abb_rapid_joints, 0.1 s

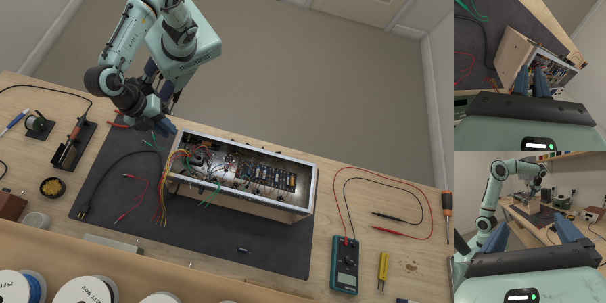R joints 43 13 45 94 54 92 66, 319 -81 333, -20 98 -7, 98 20 9, 94. L joints 10 10 -29 74 -39 88 31, 196 581 218, -44 35 -83, -78 29 55, 15. Torso joints 298. Camera 316 930 906, -31 -28 -91, -85 52 13
T_ROB_R: MoveAbsJ [42.6,13.0,44.9,94.3,54.3,91.5,66.0], vmax, fine, tool0;
T_ROB_R: g_MoveTo 94.0;
T_ROB_L: MoveAbsJ [10.1,9.9,-29.4,74.0,-39.3,87.8,31.2], vmax, fine, tool0;
T_ROB_L: g_MoveTo 14.9;
Set_torso [298.2];

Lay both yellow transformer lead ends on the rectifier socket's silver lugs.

T_ROB_L: MoveAbsJ [8.4,16.4,-28.2,72.0,-48.7,84.3,22.4], vmax, fine, tool0;
